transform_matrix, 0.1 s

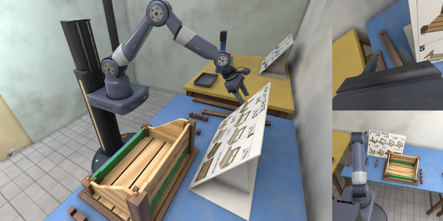R 730 160 898, 59 10 -80, -10 -98 -19, 60. Base. Camera 733 -621 1293, -41 72 -56, 88 48 -3
matrix: 0.799 -0.096 0.593 0.730 -0.191 -0.976 0.099 0.160 0.570 -0.193 -0.799 0.898; gripper: 0.060
base: 0.000 0.000 0.000

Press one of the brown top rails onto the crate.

matrix: 0.797 0.071 0.600 0.733 0.028 -0.996 0.081 0.170 0.603 -0.048 -0.796 0.857
